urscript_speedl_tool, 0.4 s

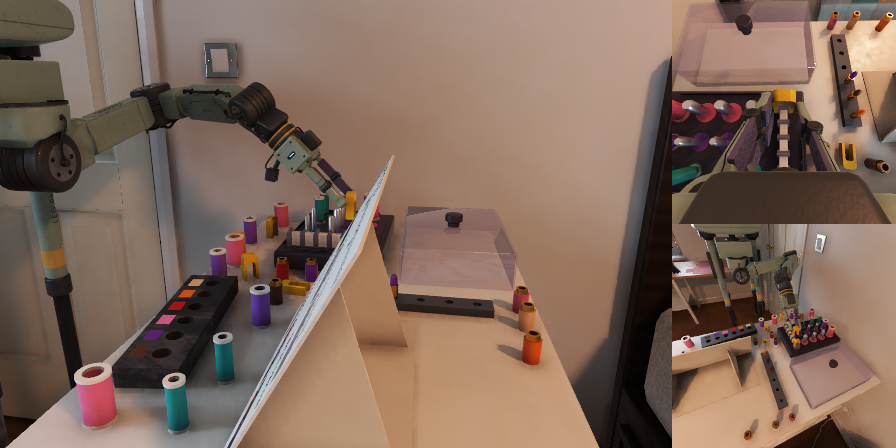R 7 230 973, 69 71 -14, -20 0 -98, 28. Base. Camera 377, 0 28 96, 100 1 0

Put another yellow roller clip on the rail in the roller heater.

speedl(in_tool([-0.014, -0.002, 0.013, 0.00, 0.00, 0.00]), a=5)
rq_move(216)
set_base([0.000, 0.000, 0.000])
